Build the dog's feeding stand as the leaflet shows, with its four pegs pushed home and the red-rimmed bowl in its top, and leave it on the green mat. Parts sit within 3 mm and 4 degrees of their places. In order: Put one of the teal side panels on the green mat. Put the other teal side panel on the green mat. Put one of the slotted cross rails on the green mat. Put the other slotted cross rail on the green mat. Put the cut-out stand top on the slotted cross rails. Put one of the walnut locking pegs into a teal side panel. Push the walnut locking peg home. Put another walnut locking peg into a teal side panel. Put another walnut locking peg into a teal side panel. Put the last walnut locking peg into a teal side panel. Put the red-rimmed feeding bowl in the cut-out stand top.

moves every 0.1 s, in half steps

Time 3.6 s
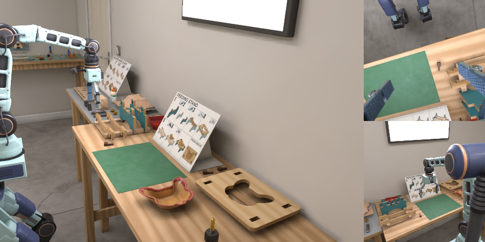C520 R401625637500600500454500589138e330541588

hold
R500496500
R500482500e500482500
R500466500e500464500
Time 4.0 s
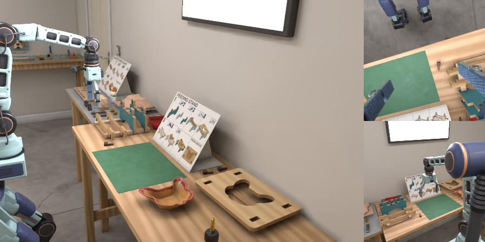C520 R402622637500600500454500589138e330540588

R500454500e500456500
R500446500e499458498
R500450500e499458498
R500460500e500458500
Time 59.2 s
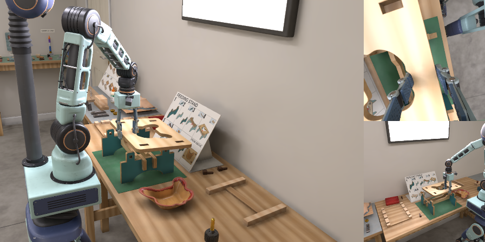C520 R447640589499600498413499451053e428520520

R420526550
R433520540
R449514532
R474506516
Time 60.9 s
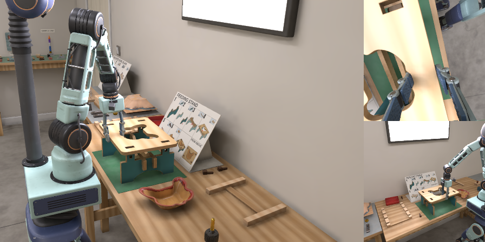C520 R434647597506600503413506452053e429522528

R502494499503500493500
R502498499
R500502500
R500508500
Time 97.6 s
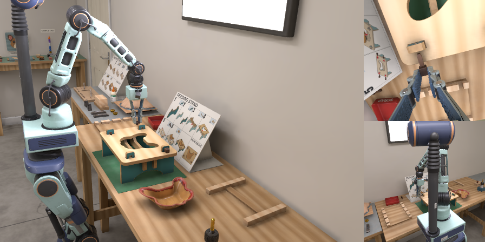C520 R450651663500600509412504452017e396524618

R508506484
R508502484
R509500481
R512500479
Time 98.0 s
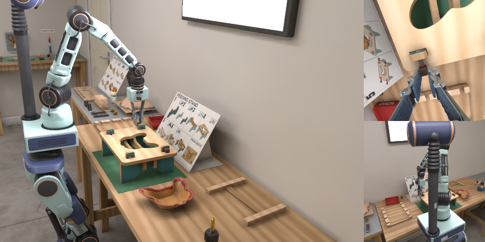C520 R452652659500600509413505452017e397524616

R512500479
R510500483
R508500487
R506500488
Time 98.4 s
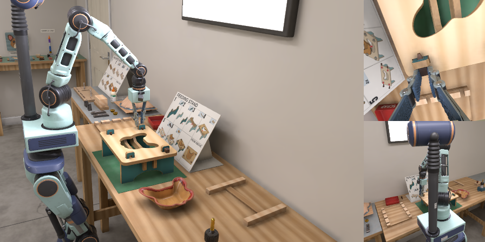C520 R455652656500600509412504452017e398524615

hold
hold
hold
R500500500500500500521
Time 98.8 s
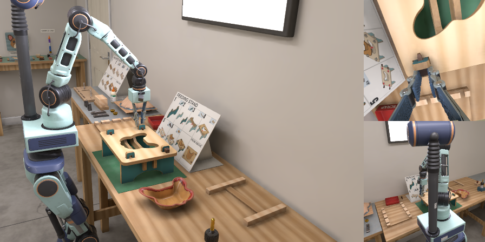C520 R455652655500600510413505452017e398524615

hold
hold
hold
hold
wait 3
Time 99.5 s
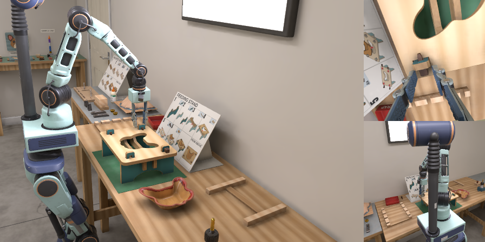C520 R455652655500600510413505452038e398524615

R500468507500504500500
R502440520500512500491
R507456554498530501500
R514492588497548502500
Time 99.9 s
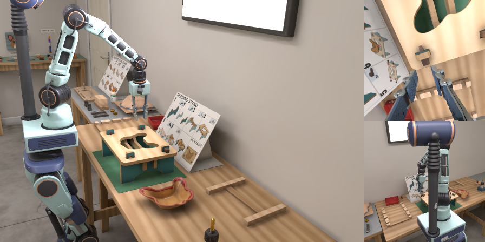C520 R455643661501600509408505462030e394523617

R517518606497556502500
R516524609497560502500
R516526604498560501500
R518530605500560500500
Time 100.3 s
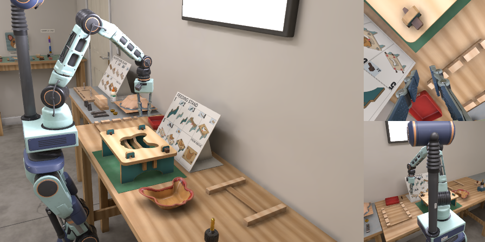C520 R459648683502600505400502504029e405529628

R524530603500562500500
R535530600500564500500
R548532591502564499500
R559532583500564497500
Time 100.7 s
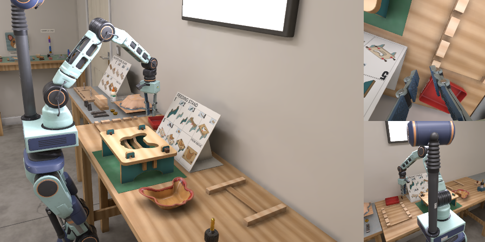C520 R466655705504600503413502549029e415539645

R572530569500562497500
R585532557500560497500
R598530538502554496500
R601526521502546496500
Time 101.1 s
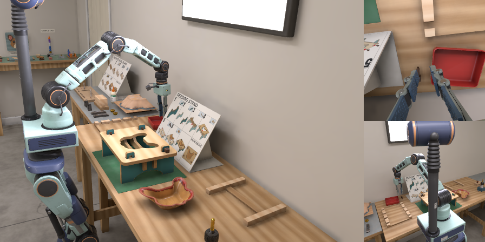C520 R483661718506600500442504581029e424555660

R591520507503536498500
R570514499503524498500
R541506495502514496500
R512502496500504497500
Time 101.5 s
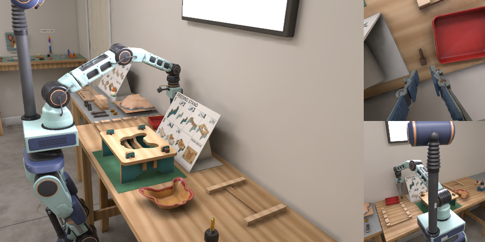C520 R498665719507600499458503591029e431568664

hold
hold
hold
hold
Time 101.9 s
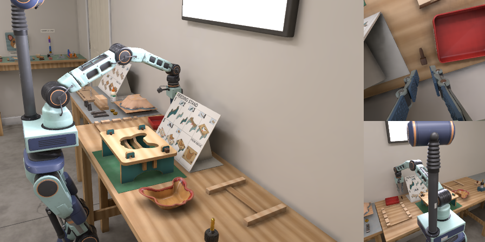C520 R498665719507600499459504591029e430567664

R500518500
R500538500
R500546500
R500542500
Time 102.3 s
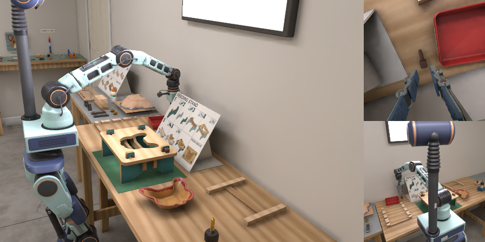C520 R498672719507600499459504591029e432570665

R502538499
R502538499
R502538499
R500534500
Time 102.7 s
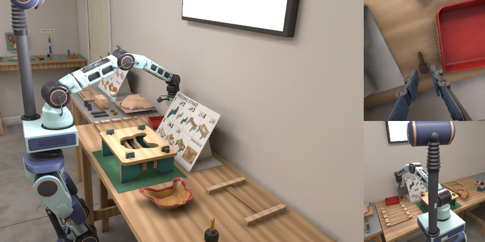C520 R498680719507600499459504591029e433574666

R500522500
hold
hold
R500498500500500500471
R500500500
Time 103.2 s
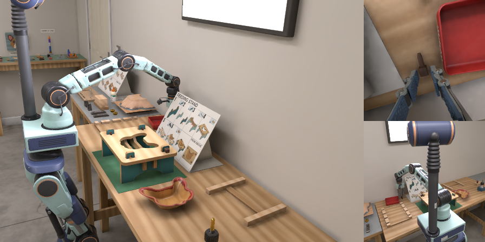C520 R498682719507600499459504591029e433576666

hold
hold
hold
hold
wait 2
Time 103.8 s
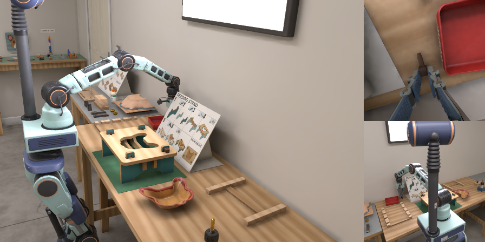C520 R498682719507600499459504591017e433576666

R500466500
R500430500
R499404498
R499398498
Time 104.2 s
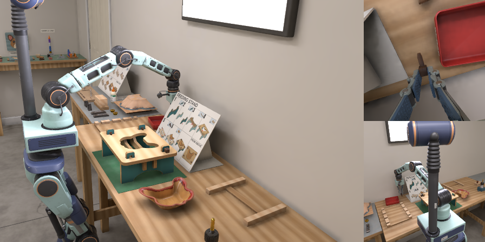C520 R498669719508600500459504591017e431569664

R500392500
R500390500
R500392500
R500392500
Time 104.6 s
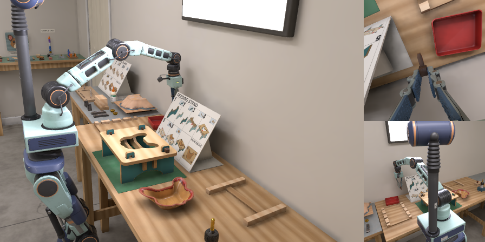C520 R498649718508600500459503591017e427561662

R500394500
R500392497
R502394489500502500500
R501400474500506500500
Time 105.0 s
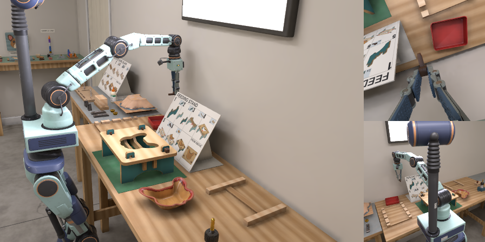C520 R498625718508600500459503591017e426558661

R501414450500512503500
R502426427501518502500
R503454407501524502500e485440437
R502480396500526500500e477438430
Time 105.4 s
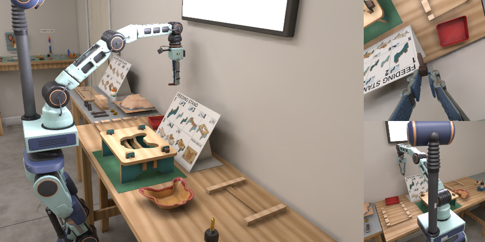C520 R499606703507600500471502596017e423549652

R502506393498526501500e474446435
R501518394500526503500
R502524393501528502500
R502524393500528500500
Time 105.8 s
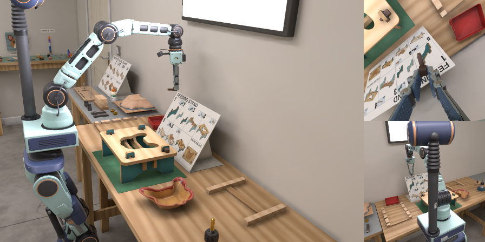C520 R499609680506600499491502600017e418539639

R501524394498526501500
R499524395498526501500
R498526394500528500500
R495526393500528500500
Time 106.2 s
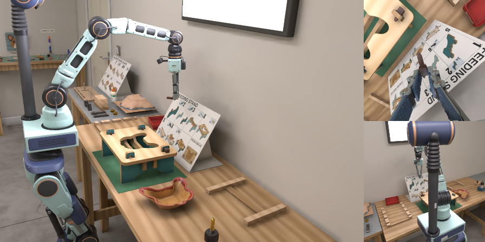C520 R500615657506600498511502599017e413533631

R494524391500526500500
R493524394501526502500
R489526395500528503500
R486526394498528501500
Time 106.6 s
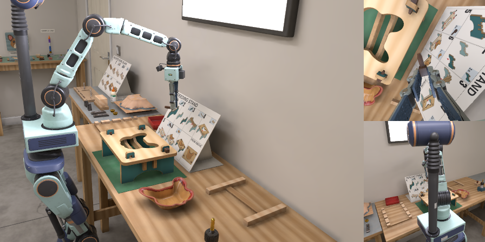C520 R498620634504600497531501595017e410531624

R483524397499526498500
R480524396500526500500
R477526396498528501500
R476526397498528501500
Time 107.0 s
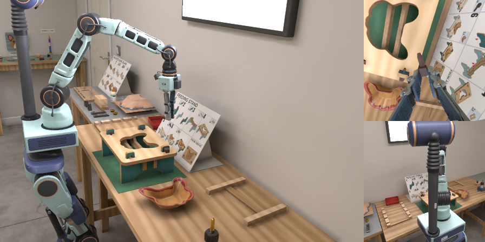C520 R495625614504600497548501588017e408529618

R470524399500526500500
R465524400499526498500
R462526402497526500500
R456526404498528501500
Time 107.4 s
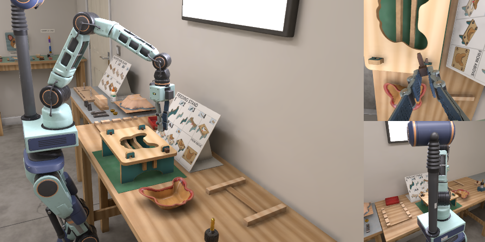C520 R487632589503600495566502575017e406528612

R451524407500526500500
R445524406500526500500
R439522411498526501500
R438524419498524501500
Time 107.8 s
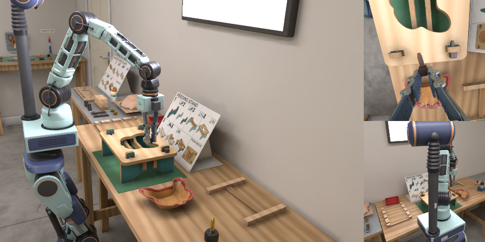C520 R477636572502600495578501562017e404528607

R437538429497522500500
R444552439497518500500
R463560462498512501500
R484556484
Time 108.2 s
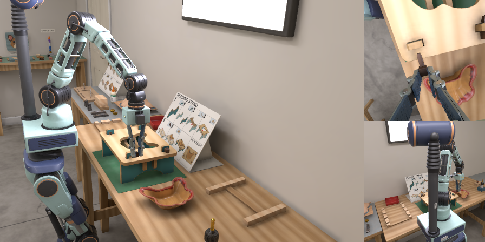C520 R464647557501600494587502549017e404528603

R496534498
R500510500
R500500500
hold
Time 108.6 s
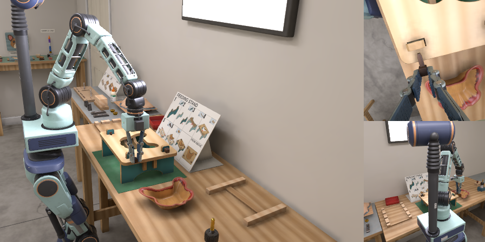C520 R464652556501600494587502549017e406530602

R500500503
R496504508499500498500
R493506515
R490504517499502498500
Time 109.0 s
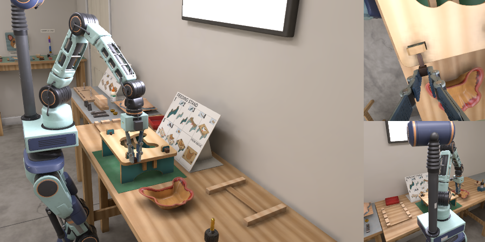C520 R463653558502600493587502549017e405529603

R492502516
R488500518
R488500521
R489500523
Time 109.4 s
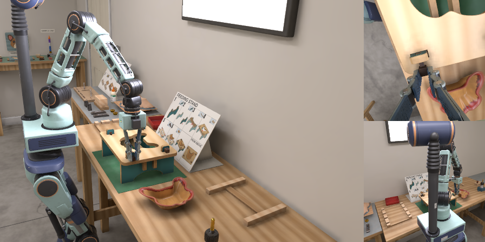C520 R460653562502600493588502548017e403527605

R491500519
R492500516
R494500512
hold
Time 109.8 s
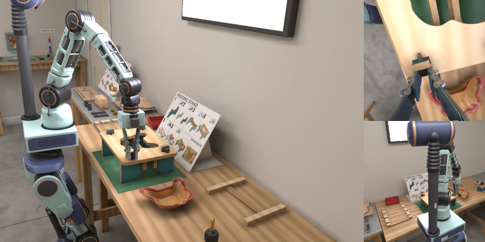C520 R459653565502600493588502548017e401526607

hold
R500500500501500502521
hold
hold
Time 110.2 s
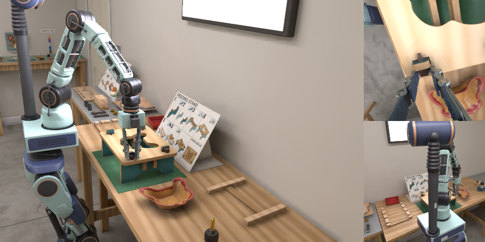C520 R459653565501600493588502548036e401526607

R500500500
hold
hold
R503464498500496500500
R511434492500488500540
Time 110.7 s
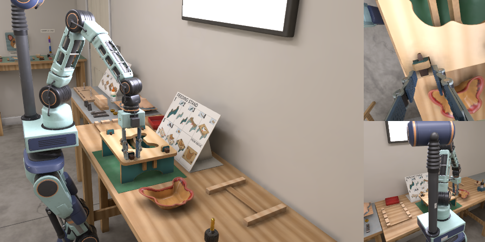C520 R459650565501600493587502549038e400526607

R533434474501466502540
R555458453502442506540
R573496441502428506540
R578528437503420505540
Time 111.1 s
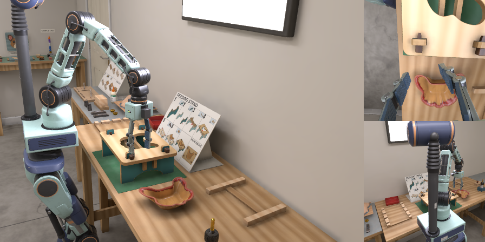C520 R470641557501600495563503578076e404529602

R577544435502418503540e568558427
R577546435502418503540
R575546437501420502534
R576546438503420500500
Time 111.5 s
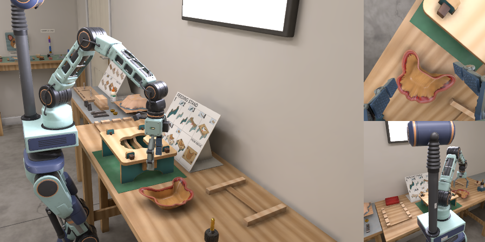C520 R486650543500600498507502600132e419543587

R576546438502420499500
R573544441502424499500
R562536449502436499500
R547528462500454497500
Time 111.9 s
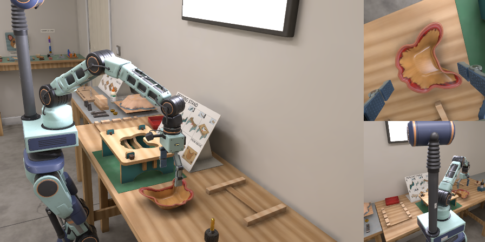C520 R501659531499600501454499589138e429563573

R525516480499474498500
R508506494
hold
hold
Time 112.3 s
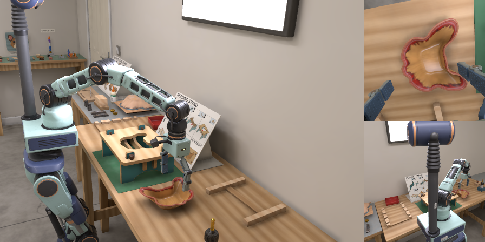C520 R505661528500600501444499583138e432569571

R502524499
R500548500
R500564500
R500560500
